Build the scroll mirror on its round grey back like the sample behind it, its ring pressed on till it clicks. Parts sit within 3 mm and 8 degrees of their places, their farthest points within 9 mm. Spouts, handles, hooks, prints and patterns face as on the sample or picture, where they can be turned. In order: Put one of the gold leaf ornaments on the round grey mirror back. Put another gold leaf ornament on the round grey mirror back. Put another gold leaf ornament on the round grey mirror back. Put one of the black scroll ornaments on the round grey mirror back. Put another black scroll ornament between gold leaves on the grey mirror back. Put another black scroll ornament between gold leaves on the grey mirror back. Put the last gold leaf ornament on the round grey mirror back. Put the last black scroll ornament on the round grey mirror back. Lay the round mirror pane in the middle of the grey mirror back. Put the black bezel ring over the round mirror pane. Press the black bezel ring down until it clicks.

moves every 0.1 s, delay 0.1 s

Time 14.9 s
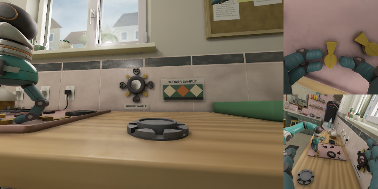C494 R559420310402507516513468594126t500425646i512574647m488574647e622486277 L425514307500600501591500541027t500522630i512479631m488479631e364469266 E506495

L499496500499500500500t500495500i500505500m500505500
hold
Lt500496500i500505500m500505500
Lt500497500i500505500m500505500
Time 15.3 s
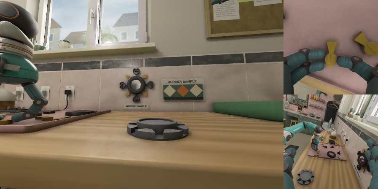C494 R559420310402507516513468594126t500425646i512574647m488574647e622486277 L425513307500600500591500541017t500518630i512483631m488483630e364468266 E506495

Lt500497500i500505500m500505500
Lt500502500i500501500m500505500
Lt500500499m500500499
L500500500t500498498i500502499m500501499
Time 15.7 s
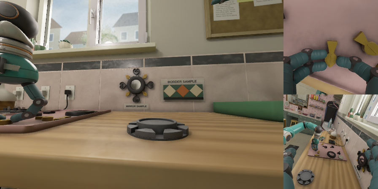C494 R559420310402507516513468594126t500425646i512574647m488574647e622486277 L425513307500600500591500541015t500518630i512486631m488487631e364468266 E506495

Lt500495497i500504498m500502498
Lt500497498i500503498m500502499
L500499500t500497499i500504499m500503499
L500497500i500504498
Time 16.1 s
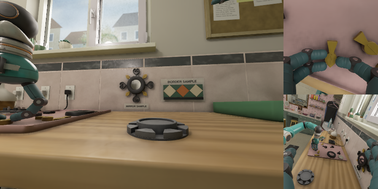C494 R559420310402507516513468594126t500425646i512574647m488574647e622486277 L425512307500600500591500541013t500516629i512486631m488486630e364468266 E506495

L500494500
L500489500
L500485500
L501484500t500496498
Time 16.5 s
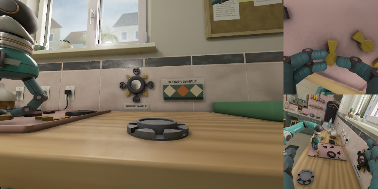C494 R559420310402507516513468594126t500425646i512574647m488574647e622486277 L425508307500600500591500541013t500517629i512487631m488487630e365466266 E506495

L500485500t500495498m500503499
L500489500
L500493500i500504498
L500496500m500504498
